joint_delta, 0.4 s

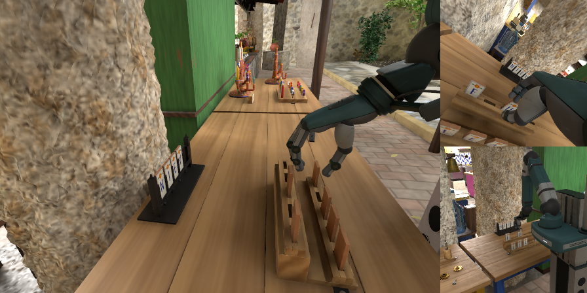R joints 90 34 140 -37 3, 76 -427 170, 3 -10 -99, -5 -99 10, 31, tips 15 24 124, 21 70 125, 4 70 125. Torso joints 791. Base. Camera 472 -446 387, -84 -35 -43, -37 93 -4

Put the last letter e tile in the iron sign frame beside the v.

R488597520386522501t500500500i500500500m500500500 B500500500
